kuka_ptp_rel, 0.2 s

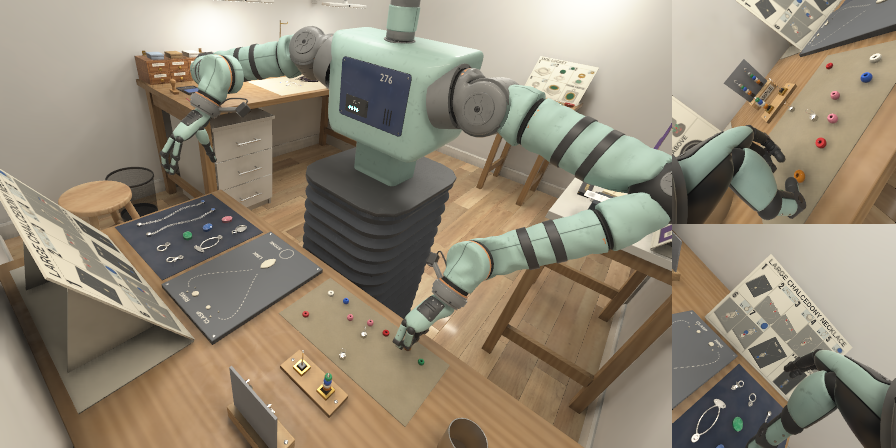R joints 43 66 -37 136 79 -107 102, 413 -216 219, 0 0 -100, 100 0 0, 81, tips 13 -10 103, 18 89 104, 3 90 105. L joints 8 88 -58 131 10 -46 96, 286 333 25, 0 1 -100, -99 16 0, 14, tips 14 -21 91, 15 -57 92, 5 -36 62. Torso joints 303. Base. Camera 727 472 582, -63 -52 -57, -69 72 10

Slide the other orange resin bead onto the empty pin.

R: PTP_REL {A1 -0.04, A2 0.02, A3 0.03, A4 -0.03, A5 -0.02, A6 0.06, A7 -0.07}
L: PTP_REL {A1 -0.76, A2 -2.78, A3 -0.38, A4 -2.91, A5 -1.96, A6 0.82, A7 -0.58}
L: GRIP(14.2)
